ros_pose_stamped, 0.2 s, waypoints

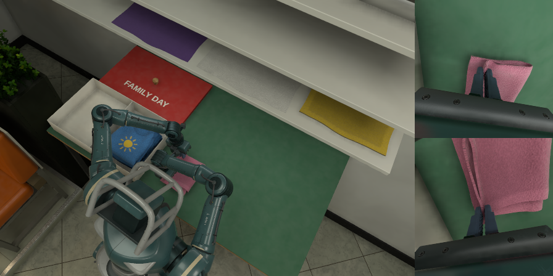R 298 176 43, 7 -1 -100, 18 -98 2, 8. L 430 196 39, 4 -22 -98, 18 -96 22, 5. Base. Camera -39 -295 1420, 40 29 -87, 67 -74 5
right_pose: {position: {x: 0.2978, y: 0.1760, z: 0.0429}, orientation: {x: 0.995, y: 0.091, z: 0.036, w: 0.007}}
right_gripper: {position: 0.0081}
left_pose: {position: {x: 0.4301, y: 0.1963, z: 0.0389}, orientation: {x: 0.989, y: 0.093, z: 0.010, w: 0.111}}
left_gripper: {position: 0.0049}
base: {forward: 0.0000, left: 0.0000, turn_left: 0.000}

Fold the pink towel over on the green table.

right_pose: {position: {x: 0.2967, y: 0.1791, z: 0.0443}, orientation: {x: 0.995, y: 0.091, z: 0.036, w: 0.007}}
right_gripper: {position: 0.0220}
left_pose: {position: {x: 0.4292, y: 0.1995, z: 0.0406}, orientation: {x: 0.989, y: 0.093, z: 0.010, w: 0.111}}
left_gripper: {position: 0.0207}
base: {forward: 0.0000, left: 0.0003, turn_left: 0.000}
